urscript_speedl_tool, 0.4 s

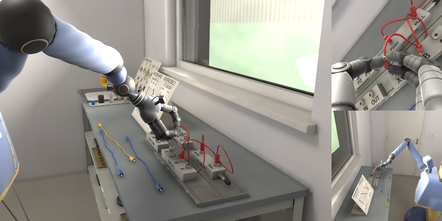R 37 393 1141, 70 69 16, -33 52 -79, 3, tips 0 -16 160, 15 7 160, -15 14 160. Base. Camera 538, 0 27 96, 100 1 0

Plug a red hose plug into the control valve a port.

speedl(in_tool([0.084, 0.115, -0.049, 0.43, 0.20, -0.72]), a=5)
rq_move(255)
set_thumb([0.000, 0.005, -0.002])
set_index([0.000, -0.005, -0.003])
set_middle([0.000, -0.005, -0.002])
set_base([0.000, 0.000, 0.000])
